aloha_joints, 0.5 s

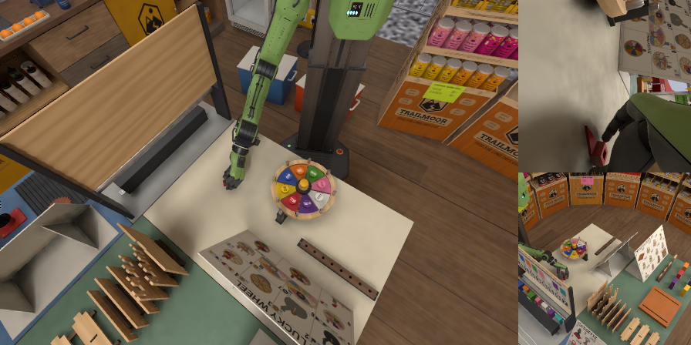R joints 2 22 84 -34 -31, 543 -391 16, 31 -64 -71, 90 43 0, 23, tips 15 21 125, 16 74 125, 6 43 72, -10 40 64. Torso joints 829. Base. Camera 900 -141 849, -44 -14 -89, -18 98 -6
[0.043, 0.391, 1.458, -0.591, -0.547, 0.23, 0.015, 0.021, 0.125, 0.016, 0.074, 0.125, 0.006, 0.043, 0.072, -0.010, 0.040, 0.064, 0.829, 0.000, 0.000, 0.000]

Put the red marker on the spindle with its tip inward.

[0.056, 0.393, 1.475, -0.648, -0.507, 0.24, 0.015, 0.020, 0.125, 0.015, 0.073, 0.126, 0.006, 0.044, 0.074, -0.010, 0.040, 0.066, 0.829, 0.000, 0.000, 0.000]
